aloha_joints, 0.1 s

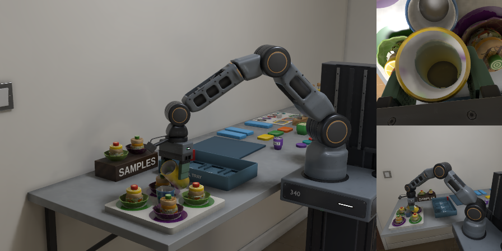R joints 38 37 86 3 54 141, 482 -316 103, 6 0 -100, -1 -100 0, 55. Torso joints 511. Base. Camera 1643 626 609, -77 -59 -23, -61 79 1
[0.658, 0.642, 1.506, 0.053, 0.946, 2.459, 0.58, 0.511, 0.000, 0.000, 0.000]

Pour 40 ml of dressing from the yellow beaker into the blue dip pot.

[0.624, 0.715, 1.393, -0.053, 1.105, 2.549, 0.50, 0.511, 0.000, 0.000, -0.001]
